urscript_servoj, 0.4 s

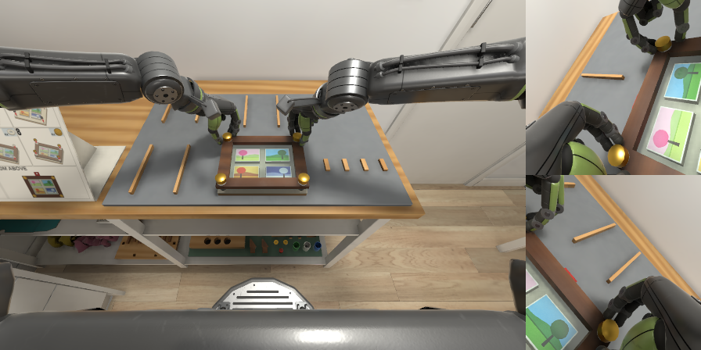R joints 115 36 -118 112 69 -53 68, 501 -99 70, -1 -1 -100, 96 29 -1, 30, tips 15 24 125, 24 69 126, 6 69 125, -10 40 64, -21 39 59. L joints 113 41 -116 108 84 -43 33, 502 99 71, -1 1 -100, -78 63 1, 30, tips 15 -25 125, 24 -69 126, 6 -70 125, -10 -40 63, -22 -40 56. Torso joints 311. Base. Head 0 54. Camera 95 -1 450, 59 0 -81, 0 -100 0
servoj([2.0130, 0.6370, -2.0575, 1.9555, 1.2107, -0.9280, 1.1935]) # right
rq_move(176) # right
set_thumb([0.015, 0.024, 0.125]) # right
set_index([0.024, 0.069, 0.126]) # right
set_middle([0.006, 0.069, 0.125]) # right
set_ring([-0.010, 0.040, 0.064]) # right
set_little([-0.021, 0.039, 0.059]) # right
servoj([1.9686, 0.7177, -2.0229, 1.8804, 1.4650, -0.7422, 0.5682]) # left
rq_move(176) # left
set_thumb([0.015, -0.025, 0.125]) # left
set_index([0.024, -0.069, 0.126]) # left
set_middle([0.006, -0.070, 0.125]) # left
set_ring([-0.010, -0.040, 0.063]) # left
set_little([-0.022, -0.040, 0.056]) # left
set_torso([0.311])
set_base([0.000, 0.000, 0.0000])
set_head([-0.0025, 0.9421])

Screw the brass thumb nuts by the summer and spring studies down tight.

servoj([1.9384, 0.7267, -2.0020, 1.8146, 1.6711, -0.7089, 0.2150]) # right
rq_move(177) # right
set_ring([-0.010, 0.040, 0.065]) # right
set_little([-0.021, 0.039, 0.060]) # right
servoj([1.8946, 0.6375, -1.9015, 1.9592, 1.1302, -1.1346, 1.3340]) # left
rq_move(177) # left
set_middle([0.006, -0.069, 0.125]) # left
set_ring([-0.010, -0.040, 0.066]) # left
set_little([-0.021, -0.040, 0.059]) # left
set_base([0.000, 0.000, -0.0003])
set_head([-0.0001, 0.9415])
